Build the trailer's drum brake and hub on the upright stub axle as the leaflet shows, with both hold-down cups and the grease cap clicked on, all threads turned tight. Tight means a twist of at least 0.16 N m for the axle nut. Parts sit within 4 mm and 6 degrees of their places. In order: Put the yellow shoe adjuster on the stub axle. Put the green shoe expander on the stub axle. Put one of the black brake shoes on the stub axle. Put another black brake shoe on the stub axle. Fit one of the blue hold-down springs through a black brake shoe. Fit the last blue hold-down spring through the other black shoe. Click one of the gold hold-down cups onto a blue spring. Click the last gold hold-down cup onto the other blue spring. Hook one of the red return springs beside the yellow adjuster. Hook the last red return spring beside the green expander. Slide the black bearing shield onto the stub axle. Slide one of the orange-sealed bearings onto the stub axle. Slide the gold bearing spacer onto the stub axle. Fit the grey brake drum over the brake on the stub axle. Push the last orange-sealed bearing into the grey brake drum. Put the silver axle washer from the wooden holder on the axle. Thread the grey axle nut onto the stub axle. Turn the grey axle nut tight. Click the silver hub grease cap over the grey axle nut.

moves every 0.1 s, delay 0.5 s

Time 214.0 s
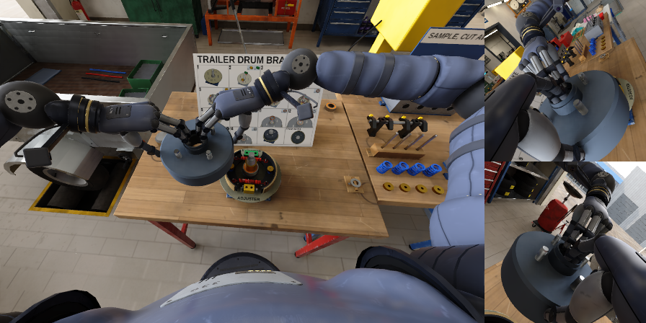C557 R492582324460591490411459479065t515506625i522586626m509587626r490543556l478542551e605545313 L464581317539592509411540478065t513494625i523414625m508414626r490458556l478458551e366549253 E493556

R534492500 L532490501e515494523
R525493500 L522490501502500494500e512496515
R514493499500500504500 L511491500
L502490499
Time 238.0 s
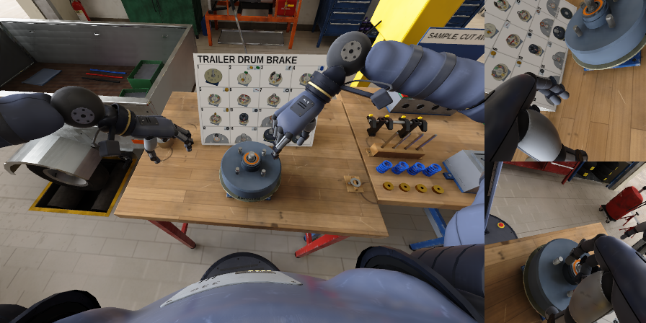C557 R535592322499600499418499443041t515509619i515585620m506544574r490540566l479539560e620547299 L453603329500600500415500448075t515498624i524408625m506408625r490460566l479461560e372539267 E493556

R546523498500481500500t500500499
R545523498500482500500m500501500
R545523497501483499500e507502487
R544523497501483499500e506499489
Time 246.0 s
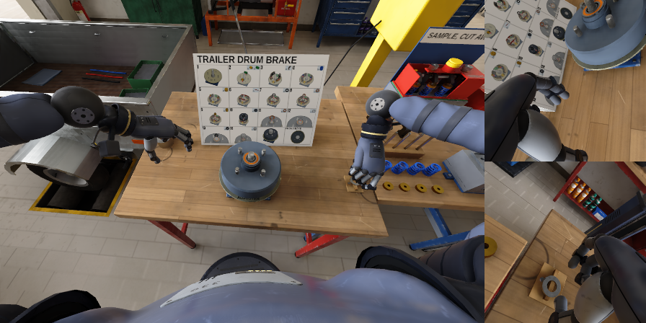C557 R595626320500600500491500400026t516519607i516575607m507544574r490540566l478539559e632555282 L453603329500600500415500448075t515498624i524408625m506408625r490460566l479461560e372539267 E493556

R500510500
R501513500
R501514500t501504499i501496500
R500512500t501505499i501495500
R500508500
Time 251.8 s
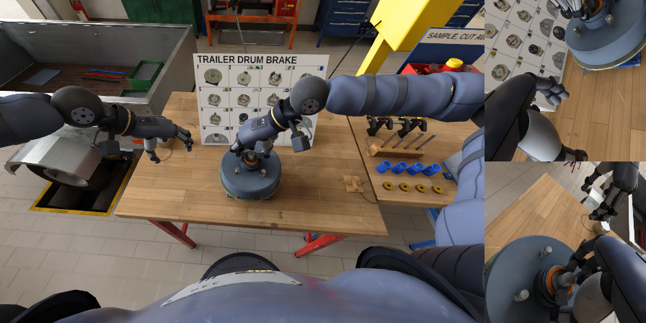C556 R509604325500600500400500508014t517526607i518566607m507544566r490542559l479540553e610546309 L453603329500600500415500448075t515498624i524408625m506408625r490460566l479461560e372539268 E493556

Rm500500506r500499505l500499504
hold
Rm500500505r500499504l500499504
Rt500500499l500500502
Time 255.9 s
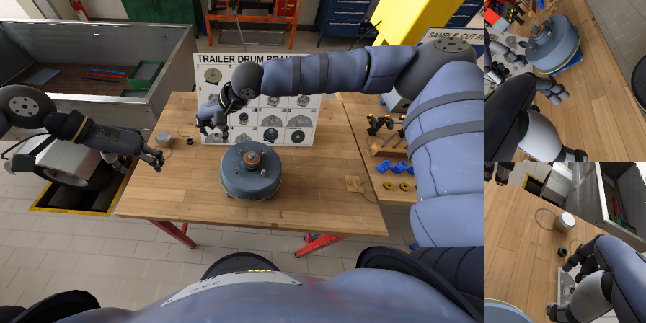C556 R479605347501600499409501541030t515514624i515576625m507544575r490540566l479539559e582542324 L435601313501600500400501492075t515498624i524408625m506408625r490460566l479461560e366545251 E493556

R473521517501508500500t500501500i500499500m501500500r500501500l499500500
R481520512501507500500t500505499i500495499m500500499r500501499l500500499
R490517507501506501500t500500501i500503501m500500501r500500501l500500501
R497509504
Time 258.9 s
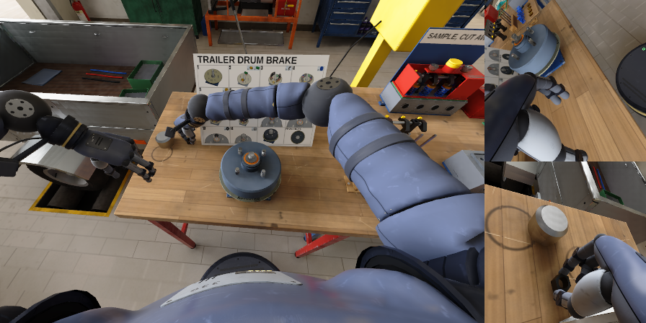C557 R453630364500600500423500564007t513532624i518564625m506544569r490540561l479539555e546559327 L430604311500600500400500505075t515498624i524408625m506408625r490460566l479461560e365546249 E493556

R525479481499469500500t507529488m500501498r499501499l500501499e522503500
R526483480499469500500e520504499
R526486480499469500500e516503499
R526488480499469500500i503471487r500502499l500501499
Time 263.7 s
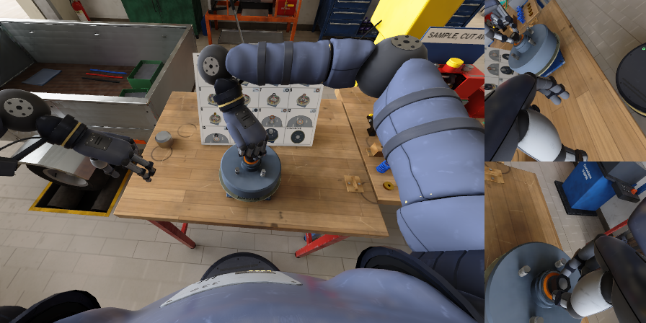C557 R509597324499600499564500424008t514531624i515563625m507545563r490543556l478542551e566542327 L430603311500600500400500505075t515498624i524408625m506408625r490460566l479461560e365545249 E493556

hold
R500501499500514500500e507496499
R500501499500529500500
R500501499500542500500e526499496
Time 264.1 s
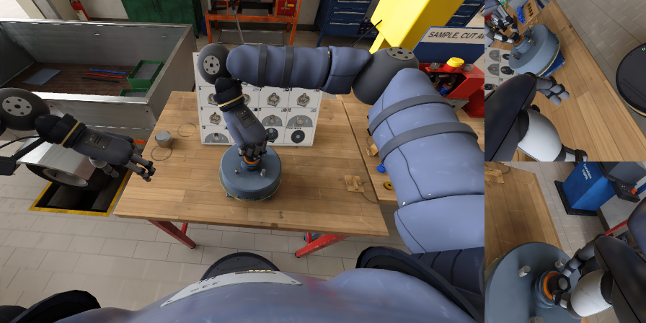C557 R509596324499600499564500424008t514531624i515563625m507545563r490543556l478542551e566546328 L430602311500600500400500505075t515498624i524408625m506408625r490460566l479461560e365545249 E493556

R501501499500551500500
R501501499500555500500e544501489
R501501499500556500500
R501500499500556500500e549497481
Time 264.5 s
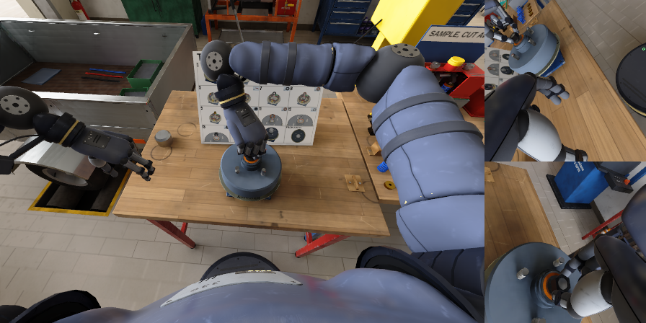C557 R509596324499600499553500415008t515531624i515563625m507545563r490543556l478542551e567546327 L430602311500600500400500505075t515498624i524408625m506408625r490460566l479461560e365545249 E493556

R501501499500556501500
R501501499500556501500
R501500499500555500500e538487475
R500500499500549500500
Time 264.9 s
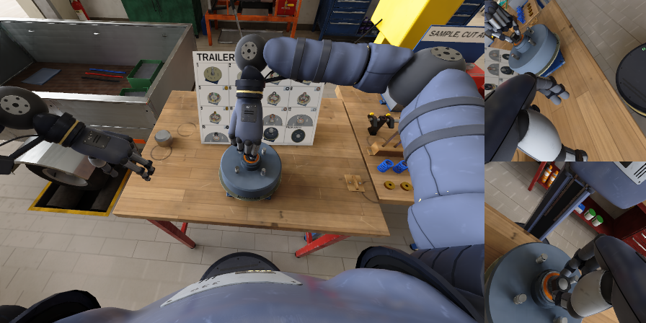C557 R509596324500600500481500402008t514531624i515563625m507545563r490543556l478542551e582545324 L430602311500600500400500505075t515498624i524408625m506408625r490460566l479461560e365545249 E493556

R500500499500543501500
R501500499500540501500e514481485
R501500499500537500500t507530488i506471487
R501501499500535500500
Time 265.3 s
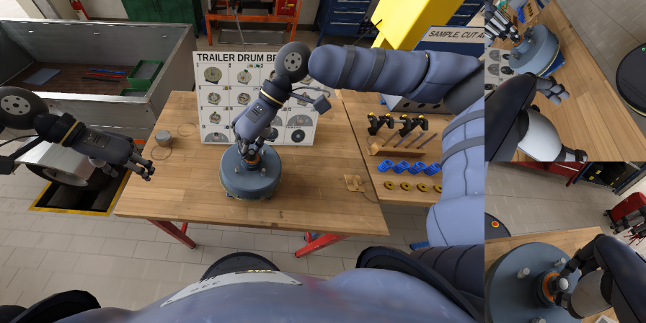C556 R509596323500600501414500449008t513531624i515563625m507545563r490543556l478542551e601544316 L430602311500600500400500505075t515498624i524408625m506408625r490460566l479461560e365545249 E493556

R501501499500535500500e498500501
R501501499500537500500
R501501499500539500500
R501500499500542500500
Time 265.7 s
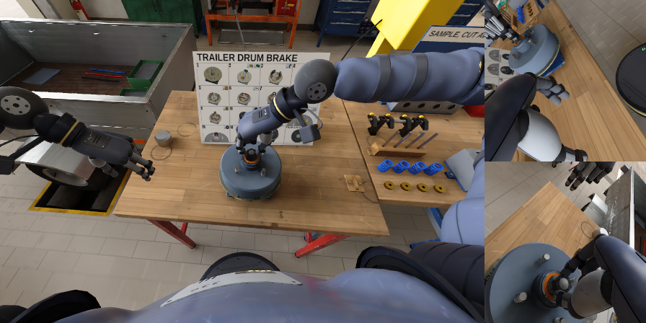C557 R509596323500600501401500510008t512531624i515564625m507545563r490543556l478542551e610536308 L430602311500600500400500505075t515498624i524408625m506408625r490460566l479461560e365545249 E493556

R501500499500547500500
R501501499500552500500e450491527
R501500499500554499500
R500500499500555499500e437491522
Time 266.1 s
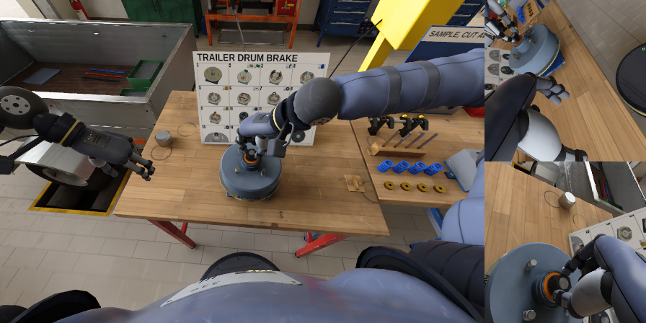C557 R509596323500600500420500560008t514532624i515564625m507545563r490543556l478542551e610534308 L430602311500600500400500505075t515498624i524408625m506408625r490460566l479461560e365545249 E493556

R500501498500556499500e437478513
R501500498500554499500e440461500
R501500499500548499500e451462493
R501500499500539499500
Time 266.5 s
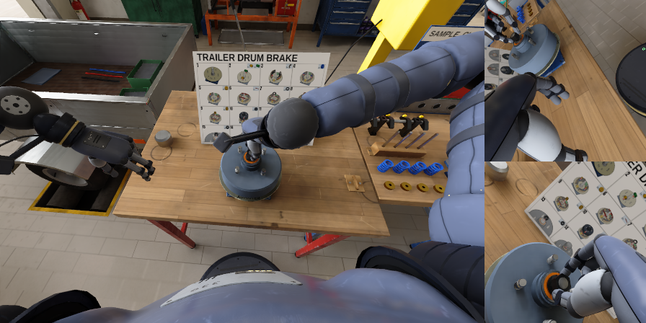C557 R509596323499600500479500598008t515532624i515564625m507545563r490543556l478542551e595532317 L430602311500600500400500505075t515498624i524408625m506408625r490460566l479461560e365545249 E493556

R501500499500522499500
hold
R501500498500501500500
hold
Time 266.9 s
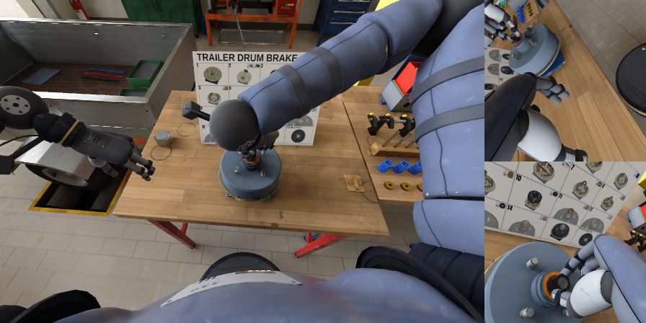C557 R509596323500600500556500583008t516531624i515564625m507545563r490543556l478542551e570522322 L430602311500600500400500505075t515498624i524408625m506408625r490460566l479461560e365545249 E493556

hold
Rt501521492i504479492
Rt500506498i501494498
Rt500499500i500501500
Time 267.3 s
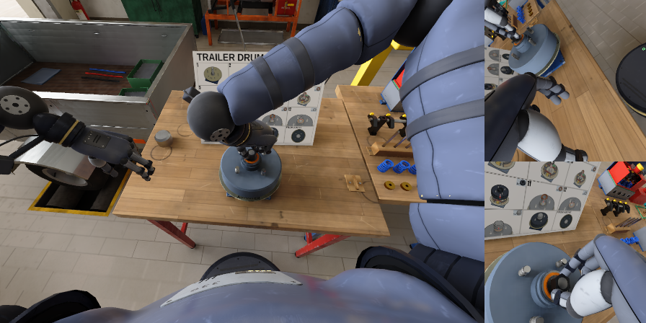C557 R509596323500600500576500565008t516531624i515564625m507545563r490543556l478542551e561518321 L430602311500600500400500505075t515498624i524408625m506408625r490460566l479461560e365545249 E493556

Rt500498500i499502500
Rt500497500i500503500
Rt500495500i500503500
Rt499494500i500505500m500499505r500498503l500499501
Rt499496500i500502500m500500506r500498507l501498505
R500500501500497500500m500500507r500499505l500498504
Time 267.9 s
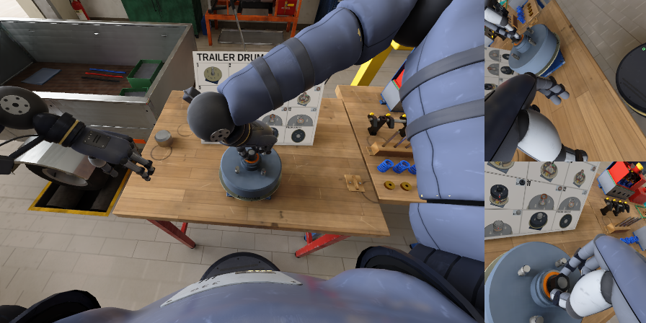C557 R509596323500600500576500565010t517530624i515566625m507545563r490543556l478542551e561518322 L430602311500600500400500505075t515498624i524408625m506408625r490460566l479461560e365545249 E493556

R500500501500485500500t499500500m500500506r500499503l501498504
R501500500500471500500t499500500m500500502r500500502l501498503e518493496
R501499500500457501500m500500502r500500503l501499503
R501499500500449501500m500500502
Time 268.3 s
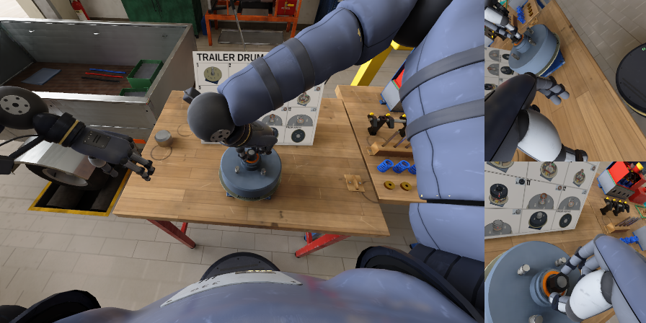C557 R509596323500600500576500565017t516525624i515570625m507544565r490542557l478541551e561518322 L430602311500600500400500505075t515498624i524408625m506408625r490460566l479461560e365545249 E493556

R501500500500446500500r500500502e553502489
R501500500500445500500r500500502l500500501
R500500500500446500500m500500501e560510480
R500500500500448501500l500501501
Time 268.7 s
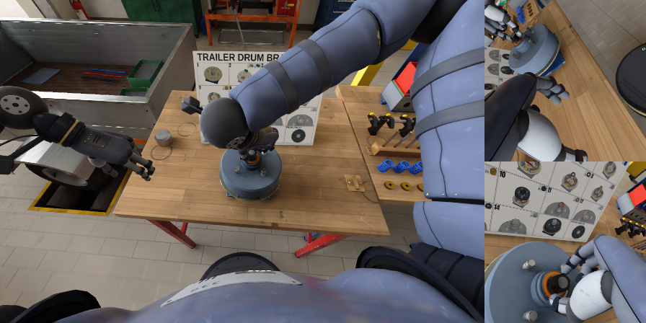C557 R509596323500600500553500585018t515524624i515570625m507544571r490541563l479538557e565517321 L430602311500600500400500505075t515498624i524408625m506408625r490460566l479461560e365545249 E493556

R500500500500454501500e540504478
R501500501499460500500r500499500
R500500501499463500500e516496487
R499500501500466501500
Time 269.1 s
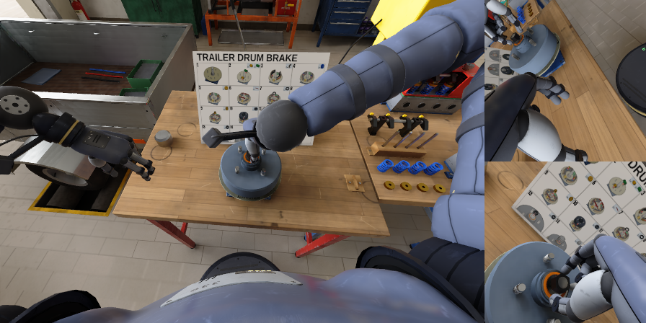C557 R509596323501600500474501596018t515524624i515570625m507544573r490541565l479538559e587518316 L430602311500600500400500505075t515498624i524408625m506408625r490460566l479461560e365545249 E493556

R500499501500469501500
R500499501500470501500e508521503
R500500501500469500500e509539509
R501501500500465500500e504549513
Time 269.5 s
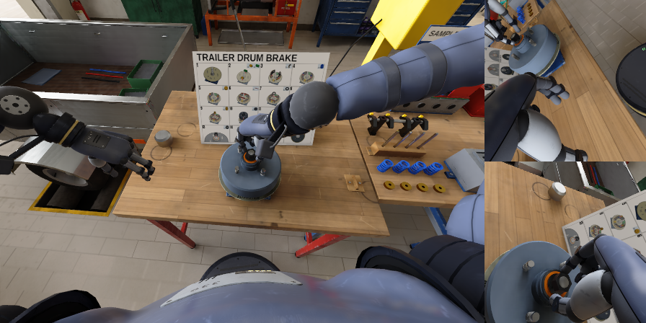C556 R509596323501600499419501559018t515524624i515570625m507544574r490540566l479539559e603520307 L430602311500600500400500505075t515498624i524408625m506408625r490460566l479461560e365545249 E493556

R500500500500461501500e497549515
R500500500500456500500
R500501500500450500500
R499500500500446500500
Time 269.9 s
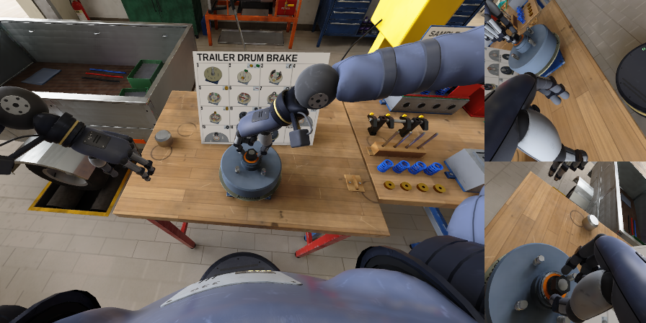C556 R509596324500600500401500516018t515524624i515570625m507544574r490540566l479539559e607523306 L430602311500600500400500505075t515498624i524408625m506408625r490460566l479461560e365545249 E493556

R499500500500445500500
R499500500500444500500e454503521
R500501499500444500500e452495518
R500500499501444499500e453492514
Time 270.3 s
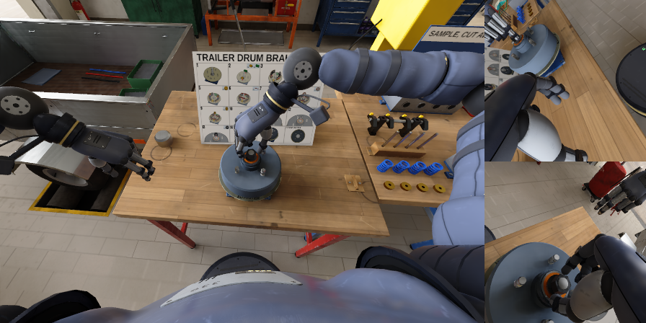C557 R509596323501600500411501455018t515524624i515570625m507544574r490540566l479539559e605542312 L430602311500600500400500505075t515498624i524408625m506408625r490460566l479461560e365545249 E493556

R500500500502445499500e456488510
R500500500501445499500e458472505
R500500500501444499500e460456499
R501500500501448500500e469463496
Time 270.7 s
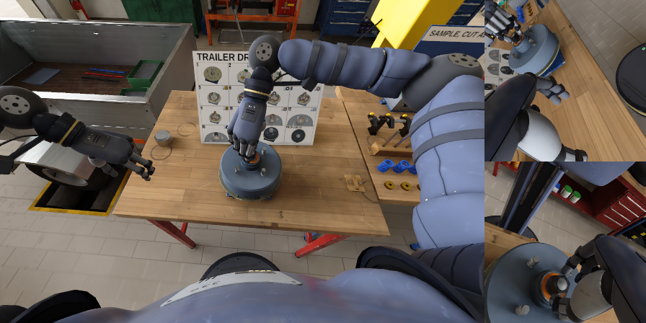C557 R509596323499600499473499404018t515524624i515570625m507544574r490540566l479539559e588547322 L430602311500600500400500505075t515498624i524408625m506408625r490460566l479461560e365545249 E493556

R501500500500455500500
R501500500500468500500t500505500i500495500
R501500501500483500500
R501500501
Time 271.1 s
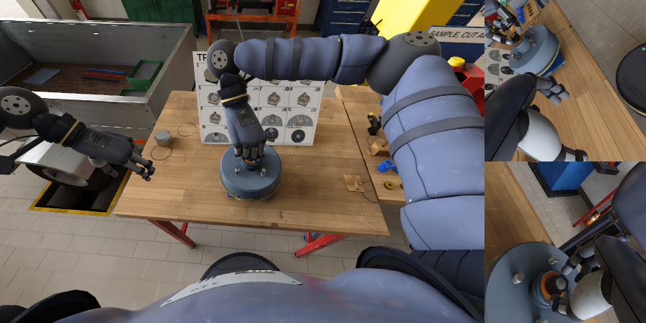C557 R509597323500600500554500416018t515524624i515570625m507544574r490540566l479539559e569541327 L430602311500600500400500505075t515498624i524408625m506408625r490460566l479461560e365545249 E493556

Rt500504500i500495500
R500500499500509500500t500499500i500495500e501499500
R500500500500522500500i500497500
R500500501500536500500t501511497i502490497m500500499r500500499l500500499e511502500
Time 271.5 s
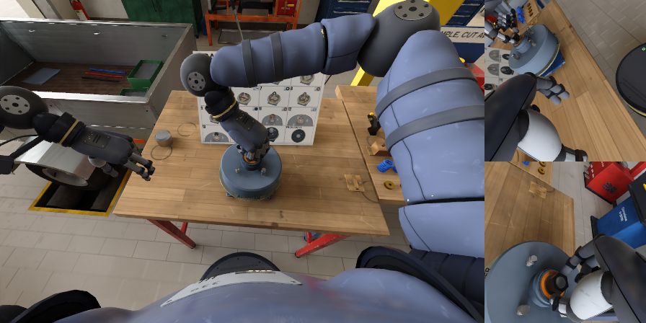C556 R509596323500600500591500460015t515526624i515568625m507544574r490540566l479539559e560531326 L430602311500600500400500505075t515498624i524408625m506408625r490460566l479461560e365545249 E493556

R500501500500547500500t502523493i504479492m500500497r500500497l500500497
R500500500500552500500t503524492i504478491e527502498
R500500500500554500500t503524492i503477491m500500497r500500497l501501497
R501500500500554500500t504527490i503475489m500500497r500500497l501501498e539500493
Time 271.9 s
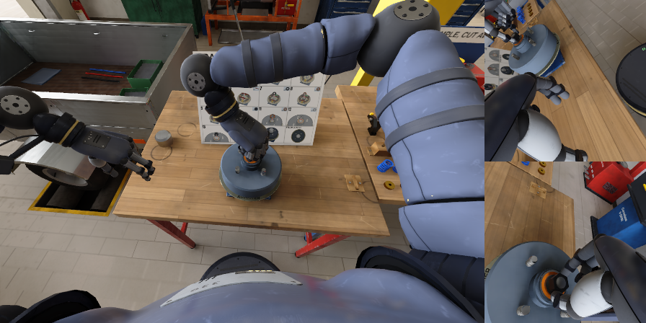C556 R509596323500600500588500453012t515528625i515565626m507544574r490540566l479539559e560532326 L430602311500600500400500505075t515498624i524408625m506408625r490460566l479461560e365545249 E493556

R501500500500554501500t505530488i504472487m500500497r500500497l501501498
R501500500500554500500i505473488m500500497r500500497l500500498e545496486
R501499500500554500500m500500497r500500497l500500498
R501500499500555500500m500500497l500500498e544489478
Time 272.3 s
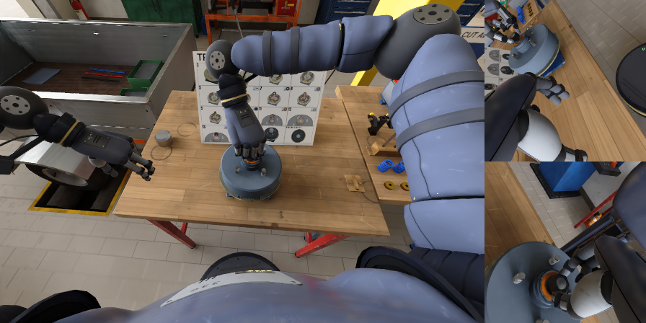C557 R509596323500600500536500407009t514529624i517563625m507544571r490540563l479539557e568533326 L430602311500600500400500505075t515498624i524408625m506408625r490460566l479461560e365545249 E493556

R502500499501555501500
R502500499501552501500t505529488m500500497r500501498l500501498e531478474
R501500498500549500500
R501500498500543500500e503459478
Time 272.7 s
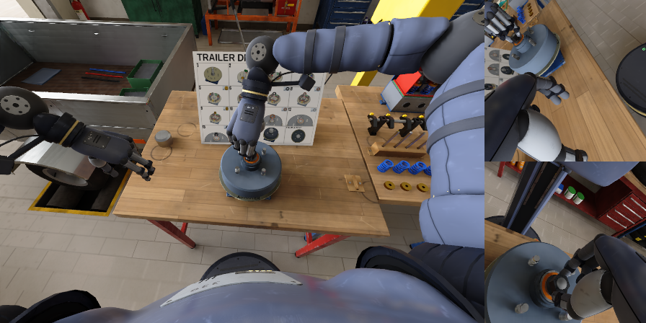C557 R509597323501600500456500410009t514530624i516563625m507544568r491540560l479540554e585532321 L430602311500600500400500505075t515498624i524408625m506408625r490460566l479461560e365545249 E493556

R501499498501530501500m500501499r499501499l500501499
R500499498501518500500
R500500498500513499500
R500500498500512499500r500502500
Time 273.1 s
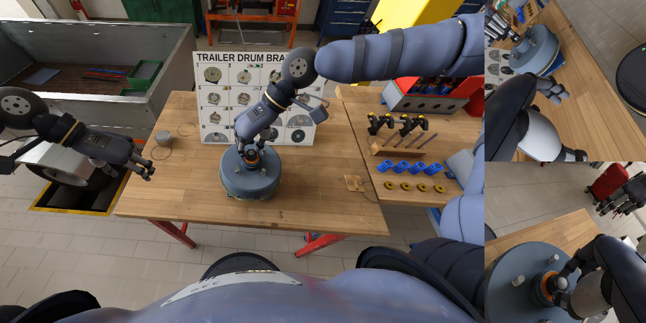C557 R509597324501600500405500470008t514530624i516563625m507544564r491540558l479541552e601526311 L430602311500600500400500505075t515498624i524408625m506408625r490460566l479461560e365545249 E493556

R500500497501513500500
R501500497501513499500e476470489
R500500497501512499500e486484493
R501500497500512499500e494493497
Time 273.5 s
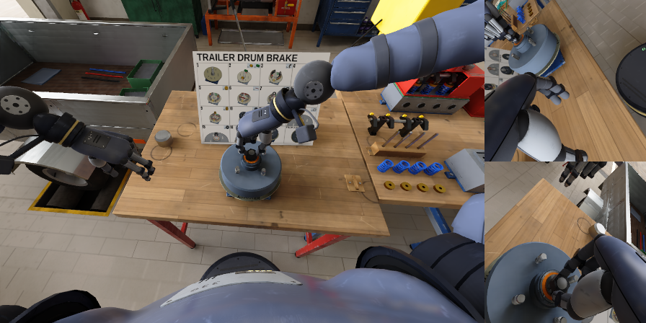C557 R509597324500600499401500511009t514530624i516563625m507545563r490541556l478542551e600511304 L430602311500600500400500505075t515498624i524408625m506408625r490460566l479461560e365545249 E493556

R501500497500515499500e506507502
R500500497500519499500e519523509
R500500498501522500500t507528489r500500499e520531513
R500500498501522500500e513529514
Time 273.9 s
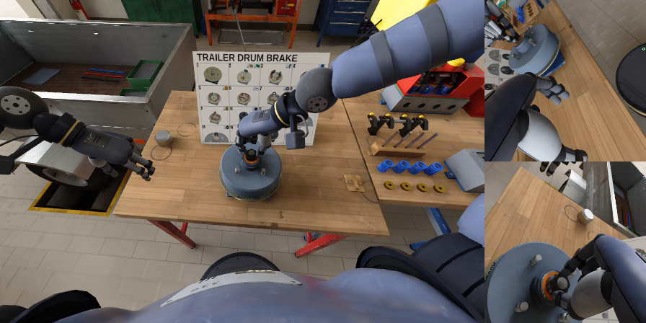C557 R509597324500600500405500531009t514530624i516563625m507545563r490543556l478542551e592498300 L430602311500600500400500505075t515498624i524408625m506408625r490460566l479461560e365545249 E493556

R500499498501524500500e505526515
R499500498501533499500e491522520
R499500498500544499500
R499499498500550499500
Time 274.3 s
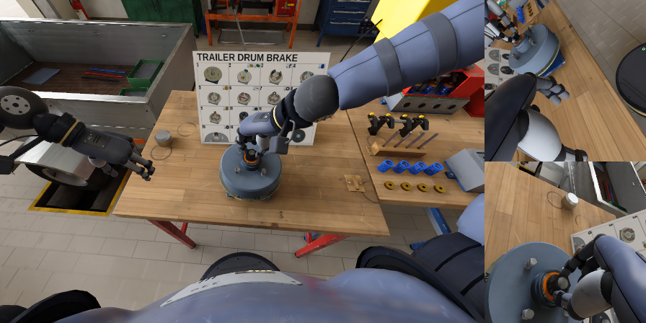C557 R509597323500600499416501555009t513531624i516564625m507545563r490543556l478542551e595502301 L430602311500600500400500505075t515498624i524408625m506408625r490460566l479461560e365545249 E493556

R499500498501553499500e440490519
R498500498501554499500
R498499498501554499500e442496511
R499499499500554499500
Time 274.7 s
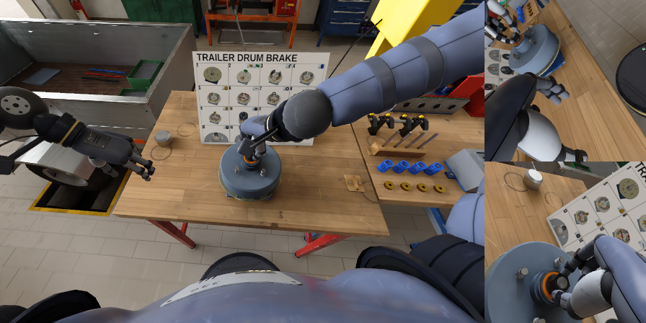C557 R509597324500600499449501586009t515531624i516564625m507545563r490543556l478542550e597513308 L430602311500600500400500505075t515498624i524408625m506408625r490460566l479461560e365545249 E493556

R499500499500553499500e459504505
R498499499500545498500e467499501
R498499500500535499500
R499499500500529500500
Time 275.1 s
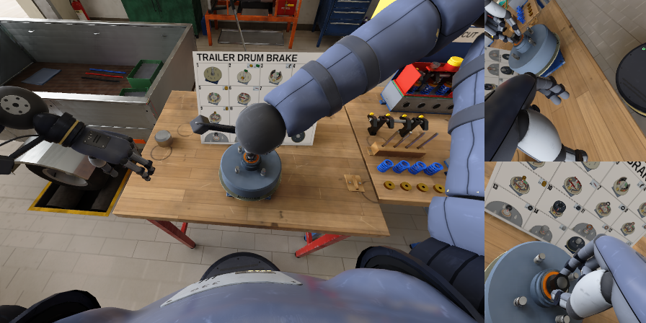C557 R509597324499600499527501596009t516531624i515564625m507545563r490543556l478542550e575511316 L430602311500600500400500505075t515498624i524408625m506408625r490460566l479461560e365545249 E493556

R499500499499528499500e476480486
R499500499499531499500e456453464
R499499500501533499500e452455458
R499499501501523500500e469477473
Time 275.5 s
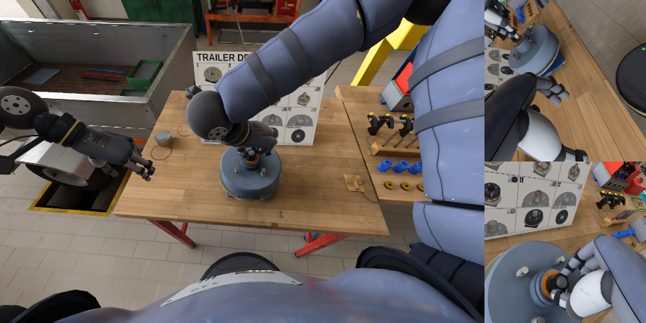C557 R509597323500600500584500554009t517531624i515564625m507545563r490543556l478542550e558511318 L430602311500600500400500505075t515498624i524408625m506408625r490460566l479461560e365545249 E493556

hold
Rt501527489
hold
Rt501522492i504477491
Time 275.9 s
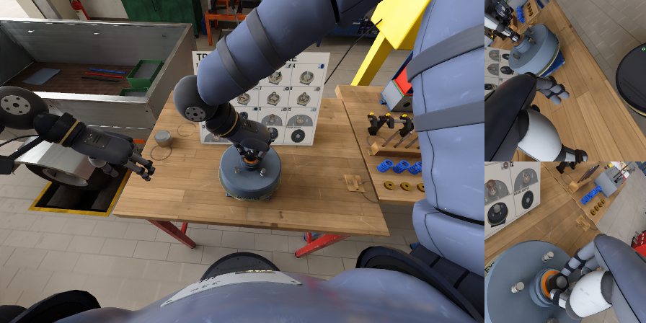C557 R509597323500600500599500511009t518531624i516563625m507545563r490543556l478542550e546502311 L430602311500600500400500505075t515498624i524408625m506408625r490460566l479461560e365545249 E493556

Rt500509498i501491498
Rt500499500i500501500
Rt500498500i500502500
R501500500500500500500t500497500i500503500
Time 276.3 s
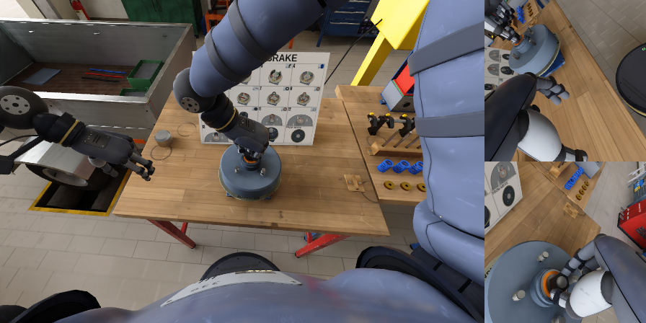C557 R509597323500600500600500496008t517531624i515564625m507545563r490543556l478542550e538496305 L430602311500600500400500505075t515498624i524408625m506408625r490460566l479461560e365545249 E493556

Rt501496500i501503500
Rt499495500i500504500m500499505r500498503l500499501
Ri500502500m500498507r500498506l501498505
R500500500500498500500t498498500m499499508r500499505l500498504
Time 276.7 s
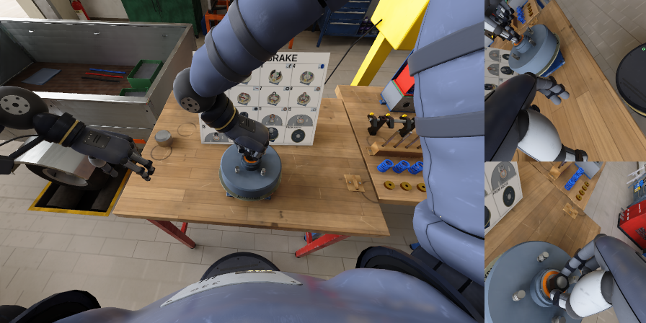C557 R509597323500600500600500497011t517529624i515566626m507545563r490543556l478542550e538496305 L430602311500600500400500505075t515498624i524408625m506408625r490460566l479461560e365545249 E493556

R500500500500488500500m499500506r500499503l501498506e507503505
R500500500500475500500m499500504r500500502l500499504e517507512
R501500500500462500500m500500502r500500502l500499504e524508513
R501500500500453500500m500500502r500500502l500500502e534515518
